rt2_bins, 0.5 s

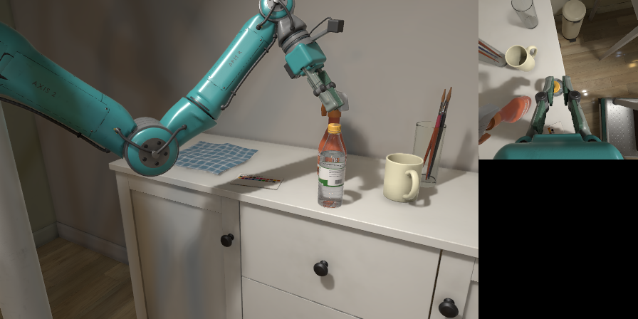R 894 -392 238, 2 -62 -79, -100 -4 0, 14. Camera 199 -764 388, 69 64 -33, 67 -74 -3

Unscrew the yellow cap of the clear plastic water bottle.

0 134 129 116 120 128 94 217
